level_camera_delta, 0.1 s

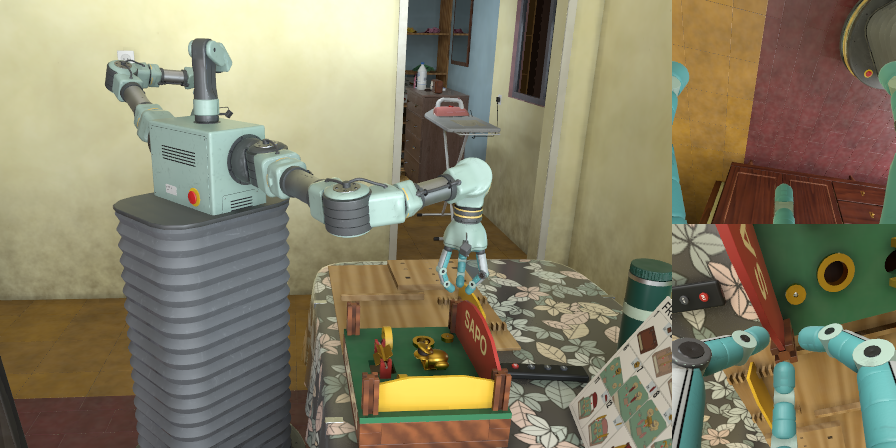R 279 523 1208, -2 100 0, -75 -2 67, 26, tips 0 -21 146, 18 11 146, -18 11 146. L -465 399 2139, 0 100 0, 73 0 -68, 142, tips 0 82 147, 71 -41 147, -71 -41 147. Base. Camera 737, 0 30 95, 100 -1 0

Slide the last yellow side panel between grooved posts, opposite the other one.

R528508580501472500501t500499500i500501500m500500500 L500500500500500500500 B500500500
